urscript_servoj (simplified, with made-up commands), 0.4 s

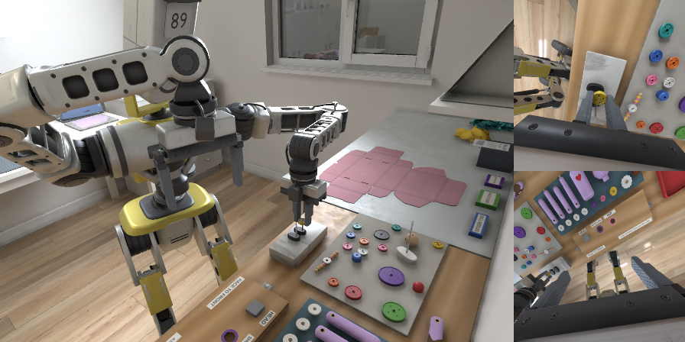R joints 129 17 -98 84 -53 98 -113, 401 -36 1107, 0 0 -100, 0 -100 0, 110. L joints 68 74 -69 137 -94 94 -10, 296 260 860, 0 0 -100, 95 31 0, 22. Torso joints 327. Base. Camera 847 -198 1369, -77 45 -45, 53 84 -6
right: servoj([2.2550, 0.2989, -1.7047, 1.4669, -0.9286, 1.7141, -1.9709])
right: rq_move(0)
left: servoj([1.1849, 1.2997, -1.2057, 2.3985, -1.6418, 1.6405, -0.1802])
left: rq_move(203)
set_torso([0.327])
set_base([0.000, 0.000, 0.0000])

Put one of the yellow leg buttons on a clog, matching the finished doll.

left: servoj([1.1229, 1.2981, -1.2459, 2.3903, -1.7266, 1.5833, -0.1861])
left: rq_move(255)
set_base([0.000, 0.000, -0.0001])
